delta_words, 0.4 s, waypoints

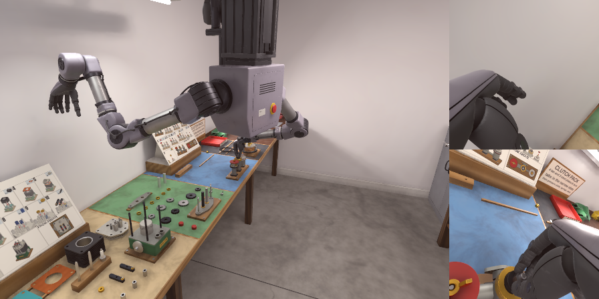R 92 667 1706, 0 100 -2, -54 1 84, 6, tips 14 33 125, 21 56 125, 5 53 124, -12 42 56, -28 39 52. L -635 248 1120, 0 100 0, 80 0 -60, 96, tips 15 12 123, 26 -105 124, 5 -106 125, -16 -106 122, -40 -102 103. Base. Camera 1618, 0 35 94, 100 0 0

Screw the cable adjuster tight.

R right 2 away 3 tipaway 1 cw 48 close 6t503516495i499493497m500497499r500500500l500499500 L left 1 up 1 B500500500
